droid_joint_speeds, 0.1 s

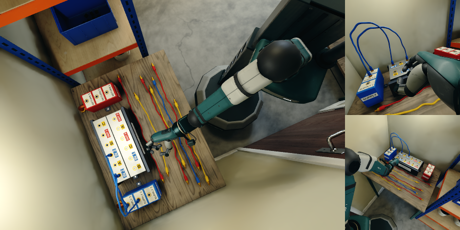R joints 33 34 119 -42 63, 609 -312 162, 83 10 -55, 20 -97 12, 11, tips 17 28 106, 17 66 108, 6 43 74. Torso joints 657. Base. Camera 522 -269 1032, -11 -6 -99, -42 91 -1

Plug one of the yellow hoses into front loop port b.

[-0.09, -0.02, -0.17, 0.53, -0.56, 0.88, 0.000, 0.000, 0.000, 0.000, 0.000, 0.000, 0.000, 0.000, 0.000, 0.000, 0.000, 0.000, 0.00]
